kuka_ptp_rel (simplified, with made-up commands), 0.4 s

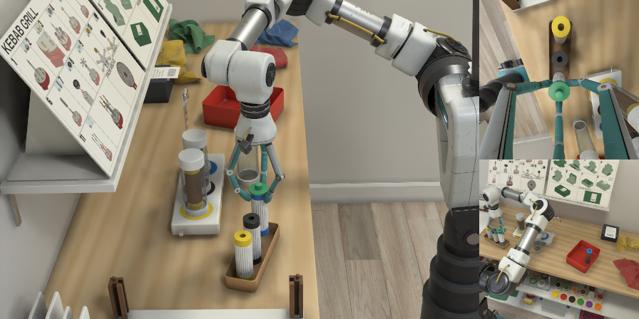R joints 125 14 -107 91 -62 81 -67, 477 82 138, 0 0 -100, 74 -67 0, 31, tips 0 -22 198, 19 11 199, -19 11 199. Torso joints 270. Base. Camera 401 1331 1042, 8 -84 -54, -100 -6 -5

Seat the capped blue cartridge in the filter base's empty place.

PTP_REL {A1 3.94, A2 4.04, A3 1.05, A4 -4.29, A5 2.91, A6 6.83, A7 -6.00}
GRIP(16.3)
